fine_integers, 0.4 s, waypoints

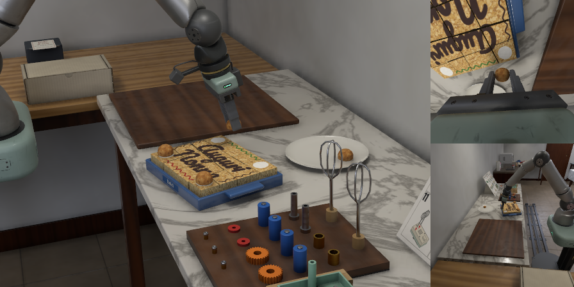R 561 -185 883, 25 0 -97, -1 100 0, 33. Base. Camera 112 -1574 1441, 26 89 -38, 95 -30 -5
56107,-18473,88321,-110,28905,6,3287,0,0,0

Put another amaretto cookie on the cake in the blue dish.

52619,-17467,87583,-462,28984,50,3182,-1,-8,0
